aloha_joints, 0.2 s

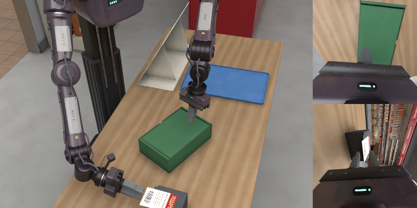R joints 37 27 -85 12 38 45 -2, 652 -356 85, 83 50 -26, 22 13 97, 29. L joints 81 8 -107 62 -55 6 61, 561 -23 155, 5 -25 -97, -99 -10 -2, 0. Torso joints 868. Base. Camera 1316 -760 1168, -60 45 -66, 64 77 -5
[1.408, 0.148, -1.876, 1.080, -0.966, 0.113, 1.068, 0.00, 0.651, 0.474, -1.489, 0.205, 0.670, 0.780, -0.031, 0.27, 0.868, 0.000, 0.000, 0.000]

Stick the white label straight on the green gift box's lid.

[1.409, 0.147, -1.875, 1.078, -0.968, 0.114, 1.068, 0.00, 0.674, 0.422, -1.315, 0.155, 0.458, 0.868, -0.258, 0.18, 0.867, 0.000, 0.000, 0.000]
